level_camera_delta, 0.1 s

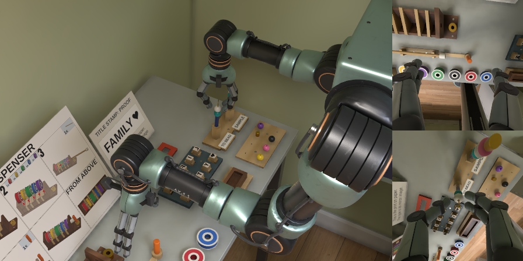R 80 1185 1274, 0 100 -1, 100 0 -5, 26, tips 0 -22 146, 12 21 146, -12 21 147. L -112 1156 831, 0 100 0, 45 0 89, 126, tips 0 75 145, 12 -74 147, -12 -74 147. Base. Camera 2127, 1 71 70, 100 -2 0

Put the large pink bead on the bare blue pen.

R503469499500500500499t500500500i500500500m500500500 L500500500500500500500 B500500500
